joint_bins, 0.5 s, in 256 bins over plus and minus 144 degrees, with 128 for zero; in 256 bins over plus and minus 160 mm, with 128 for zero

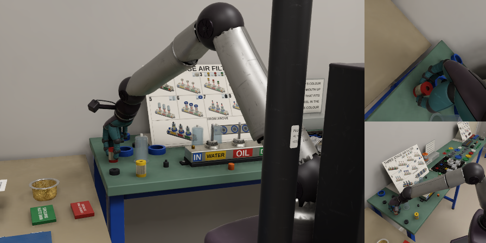R joints -26 35 -7 84 -13 25 25, 644 218 27, 0 0 -100, 99 12 0, 24, tips 15 27 125, 24 66 125, 7 65 126, -10 40 66, -22 39 59. Torso joints 585. Base. Camera -508 519 409, 88 -41 -23, -41 -91 2

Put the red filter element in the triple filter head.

128 128 128 128 128 128 128 16 129 138 126 127 122 127 128 126 126 128 128 124 129 128 126 128 128 128 128
